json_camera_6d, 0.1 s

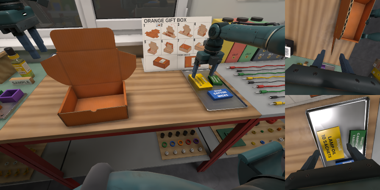R 315 -108 637, 1 74 67, 99 -11 11, 88. L -357 -150 419, 5 73 68, 16 66 -73, 46. Base. Camera 1210, 0 -74 -68
{"right": {"position": [0.315, -0.108, 0.637], "rotation": [-0.158, -0.661, 0.734, 0.987, -0.111, 0.112], "gripper": 0.088}, "left": {"position": [-0.357, -0.150, 0.419], "rotation": [0.986, -0.147, 0.081, 0.160, 0.665, -0.730], "gripper": 0.046}, "base": [0.000, 0.000, 0.000]}

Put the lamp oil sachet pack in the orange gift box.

{"right": {"position": [0.314, -0.088, 0.656], "rotation": [-0.158, -0.667, 0.728, 0.987, -0.112, 0.111], "gripper": 0.088}, "left": {"position": [-0.357, -0.150, 0.418], "rotation": [0.986, -0.147, 0.081, 0.160, 0.665, -0.730], "gripper": 0.046}, "base": [0.000, 0.000, 0.000]}
